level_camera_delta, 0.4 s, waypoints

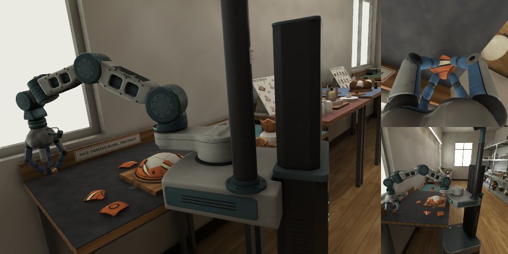R -579 309 937, -1 100 6, -91 1 -41, 37, tips 0 -28 156, 31 0 158, 0 28 157, -32 0 158. Base. Camera 371, -2 22 98, 99 11 0

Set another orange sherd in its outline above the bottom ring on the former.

R576486502490458490485t500511495i475500489m500479491r526500488 B500500500
